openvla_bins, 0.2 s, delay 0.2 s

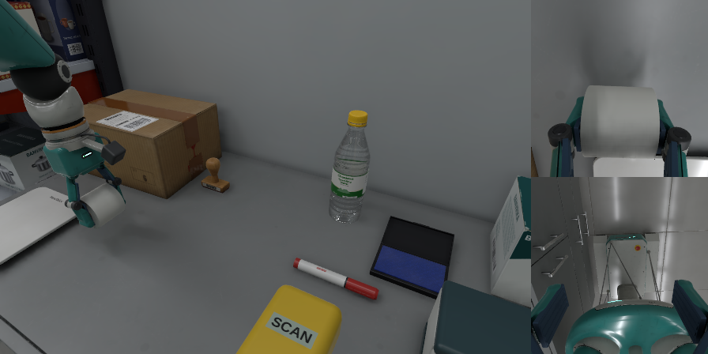R -112 242 -78, 2 85 53, -50 47 -73, 96. L -289 56 576, 12 86 49, -48 48 -73, 53. Camera 417, -2 -85 -53

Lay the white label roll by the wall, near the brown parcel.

128 128 128 128 128 128 255 153 115 133 130 105 107 124
